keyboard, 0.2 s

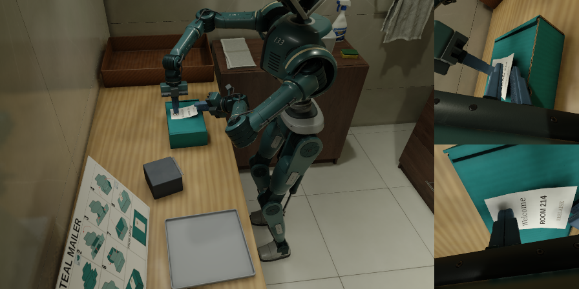R -165 895 1252, 4 98 -21, 98 0 18, 0. L -70 882 1264, -84 36 41, 42 90 7, 13. Base. Camera 986, 1 66 75, 100 -1 0

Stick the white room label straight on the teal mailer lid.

R> r1 z5 L> d13 r6 s13
